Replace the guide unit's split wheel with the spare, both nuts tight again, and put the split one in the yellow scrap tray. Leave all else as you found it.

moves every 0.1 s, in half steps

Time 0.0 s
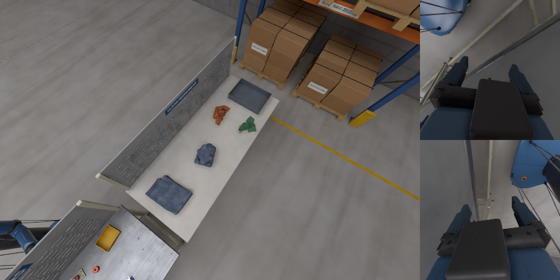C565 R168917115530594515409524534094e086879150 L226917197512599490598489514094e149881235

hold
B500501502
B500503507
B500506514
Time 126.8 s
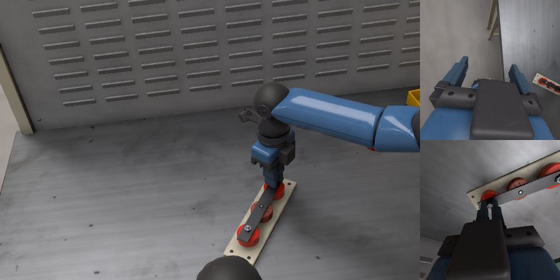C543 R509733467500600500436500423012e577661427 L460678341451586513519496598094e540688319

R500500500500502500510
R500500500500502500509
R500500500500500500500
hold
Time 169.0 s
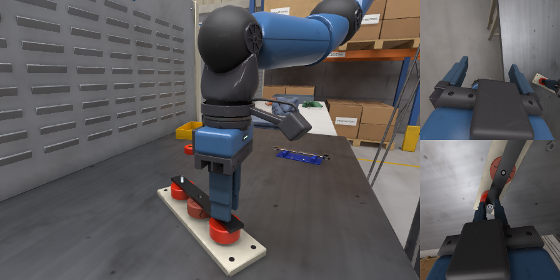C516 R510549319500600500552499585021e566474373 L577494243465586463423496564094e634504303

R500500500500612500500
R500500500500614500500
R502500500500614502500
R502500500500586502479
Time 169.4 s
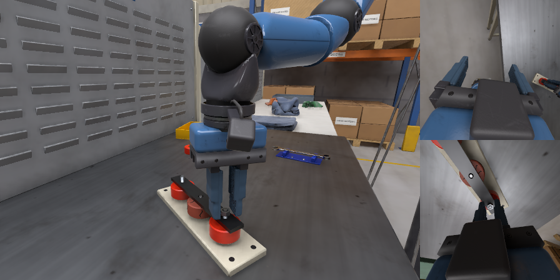C516 R510550319500600500598500518021e566475373 L577494243465586463423496564094e634504303

R500500500500540500500
R500498500
hold
R500500500500500500500
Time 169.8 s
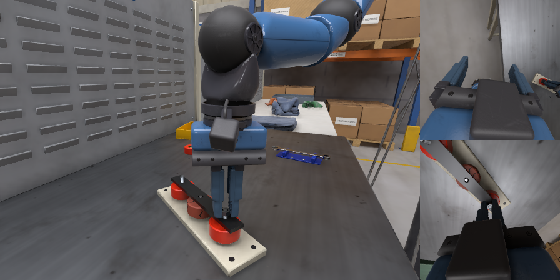C516 R510549319500600500600500508012e566475373 L577494243465586463423496564094e634504303

hold
R500500500500474500500
R500500500500428500500
R500500500500396500500
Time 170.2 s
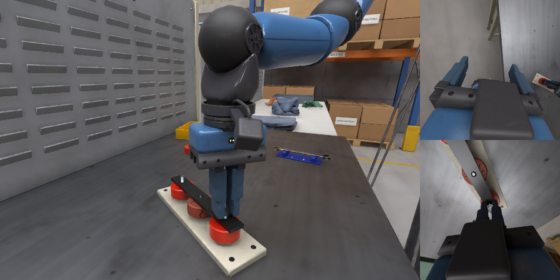C516 R510549319500600500590500543012e566475373 L577494243465586463423496564094e634504303

R500500500500388500500
R502500500500388500500
R502500500500388500500
R502500500500388498500
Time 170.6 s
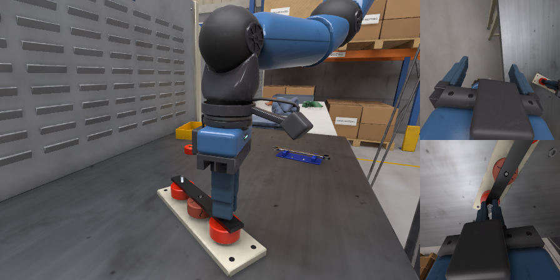C516 R510549319500600500525500597012e567475373 L577494243465586463423496564094e634504303

R502500500500386498500
R502500502500386500500
R502500502500388500500
R502500502500388500500
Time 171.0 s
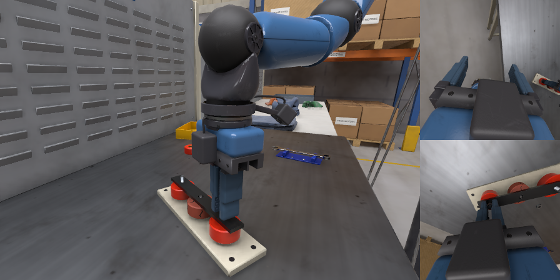C516 R510549319500600500442500581012e566475373 L577494243465586463423496564094e634504303

R502500502500388500500
R502500502500388500500
R502500502500388500500
R502500502502386500500
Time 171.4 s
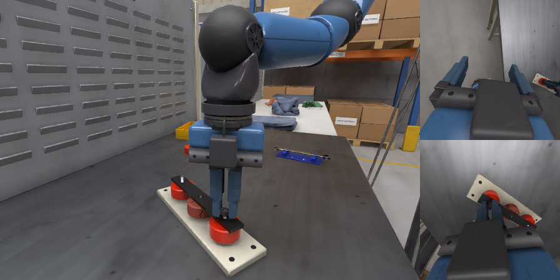C516 R510549318500600500400500508012e567475373 L577494243465586463423496564094e634504303

R502500502502386500500
R500500502500388500500
R500500502500388500500
R500500502500386500500
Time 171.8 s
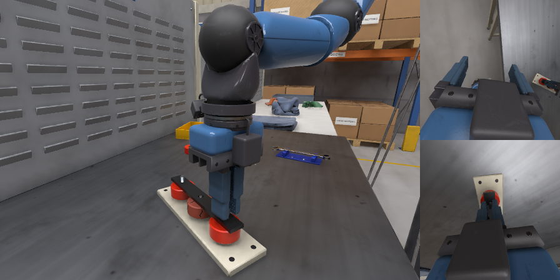C516 R510549319500600500430500429012e566475373 L577494243465586463423496564094e634504303

R500500502500386500500
R500500502500388500500
R500500502500388500500
R500500502500388500500
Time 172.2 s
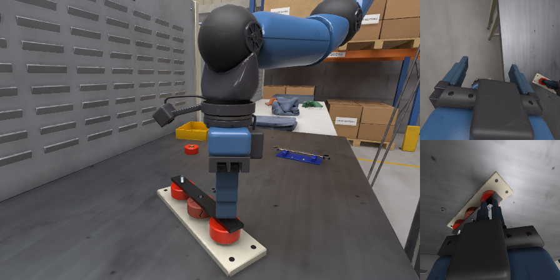C516 R510549319501600500510500400012e566475373 L577494243465586463423496564094e634504303

R500500502500388502500
R500500502500412502500
R500500502500458500500
hold
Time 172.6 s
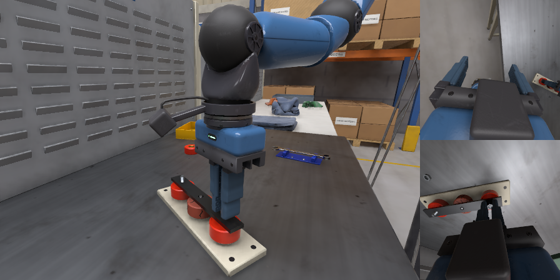C516 R510549319500600500557500418012e567475373 L577494243465586463423496564094e634504303

hold
R500500500
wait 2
R500500500500500500510
R500500500500500500509
hold
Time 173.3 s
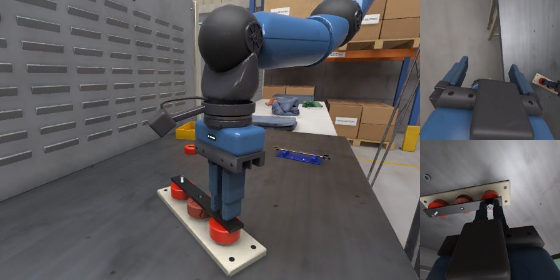C516 R510549319500600500557500418022e566475373 L577494243465586463423496564094e634504303

hold
R500498500500520500500
R500498500500558500500
R500500500500582500500
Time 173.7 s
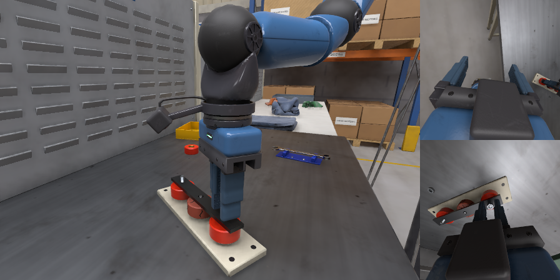C516 R510549319500600500531500405021e566475373 L577494243465586463423496564094e634504303

R500500500500590500500
R500498500502592500500
R500498500502590500500
R500500500500568500500
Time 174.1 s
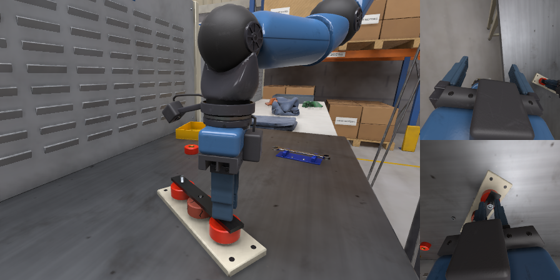C516 R510549319500600500465501406021e566474373 L577494243465586463423496564094e634504303

R500500500500532500500
hold
hold
R502500500500500500479
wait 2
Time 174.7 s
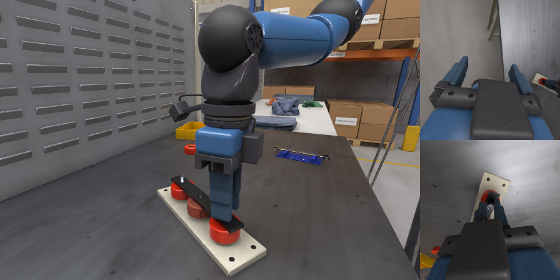C516 R510549319500600500457501410021e566474373 L577494243465586463423496564094e634504303

hold
hold
hold
R500498502500478500500
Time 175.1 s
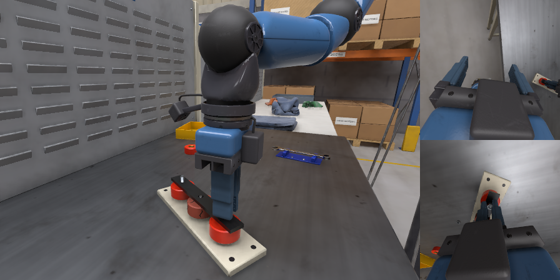C516 R510549319500600500459501409012e566474373 L577494243465586463423496564094e634504303

R500498502500438500500
R500498500500434500500
R500496500500466500500
R500492500
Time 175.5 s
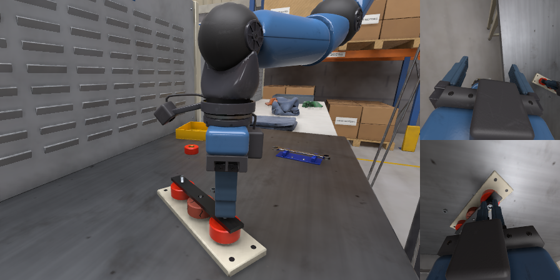C516 R510549319500600501493501400012e566474373 L577494243465586463423496564094e634504303

R500488502
R500484502
R502484500
R502490500
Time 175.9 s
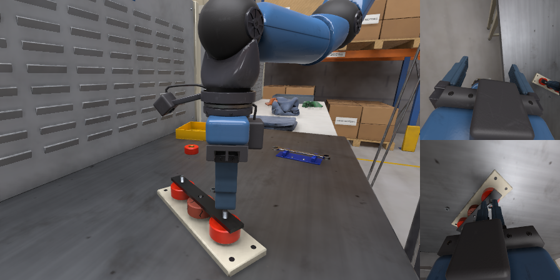C516 R510545319500600500493500400012e567476374 L577494243465586463423496564094e634504303

hold
R500498500
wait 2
R517498511500506500500
R535496522500512500500
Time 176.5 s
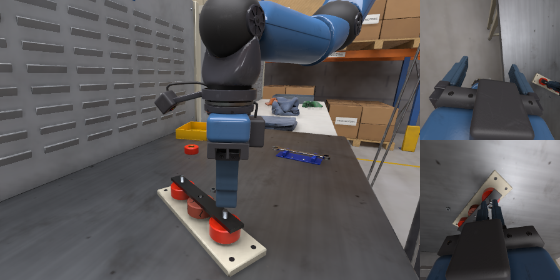C516 R511545320500600501491501400012e568478375 L577494243465586463423496564094e634504303

R553500534500522500500
R564506542500530500500
R555528537500532500500
R537550524500530500500
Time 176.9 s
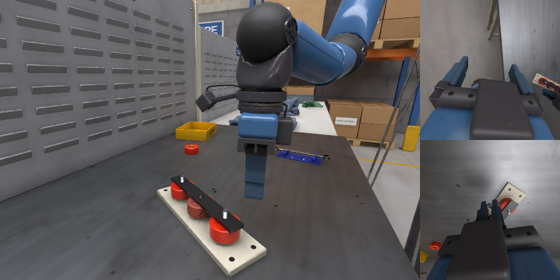C516 R523547328500600500471500404012e580490384 L578494244465586463423496564094e634504303

R519564511500524498500
R506564503500518498500
R500548500500510500500
R500528500
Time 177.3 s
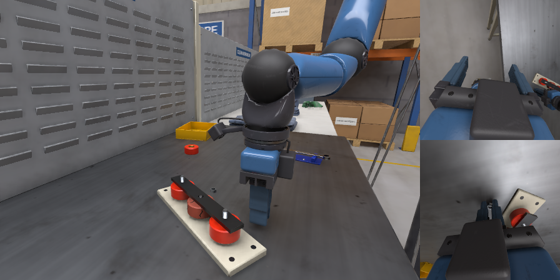C516 R525561329501600500458501409012e581491385 L577494243465586463423496564094e634504303

R500510500
hold
hold
R500500500
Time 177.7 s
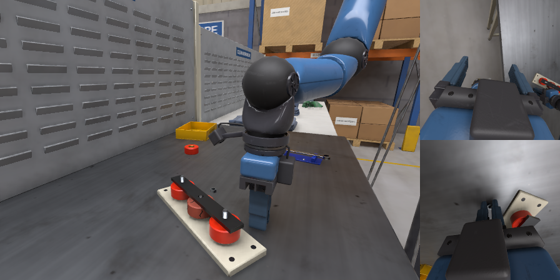C516 R525562329500600500458500409012e581491385 L577494244465586463423496564094e634504303

R500502500500500500515
hold
hold
R502498500
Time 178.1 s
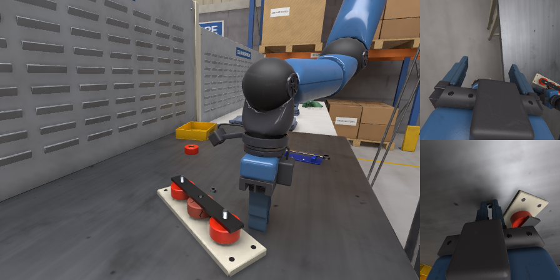C516 R525562329500600500458500409020e581491385 L577494243465586463423496564094e634504303

hold
hold
R500498500
R500486500
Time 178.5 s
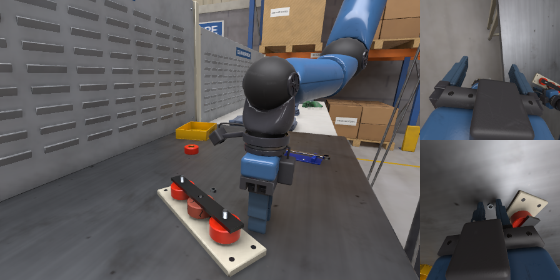C516 R526561329500600500458500409027e581491385 L577494243465586463423496564094e634504303

R500468500500502500500
R496446501500512500500
R491430503500524500511
R477428505500530500500
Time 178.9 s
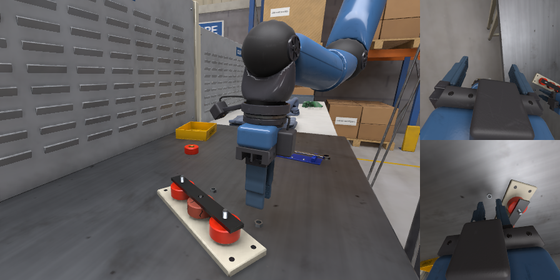C516 R524549329500600500447500415027e581492386 L577494243465586463423496564094e634504303

R458438508500534500500
R438456511500538500500
R425478513502538498500
R423496514502534498500
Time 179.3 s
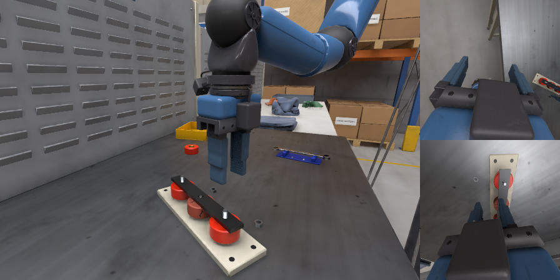C516 R510541332501600500425501433038e572486383 L577494243465586463423496564094e634504303

R429506511500528500500
R450512509500520502500
R473514506500512502500
R491510503
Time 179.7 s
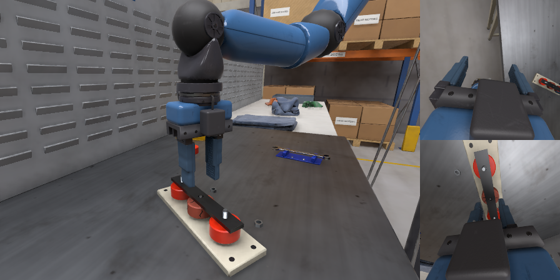C516 R500544333501600500417501444038e564478381 L577494243465586463423496564094e634504303

R498502500
hold
hold
R500512500
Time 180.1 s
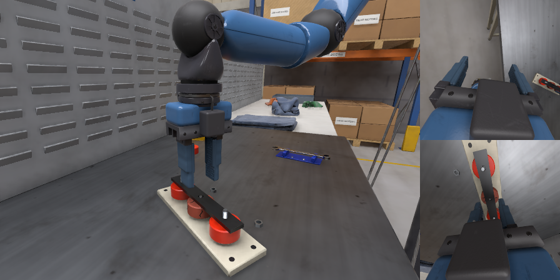C516 R500544333500600500417500444038e563478381 L577494243465586463423496564094e634504303

R502524500
R502528498
R502528498
R502522500
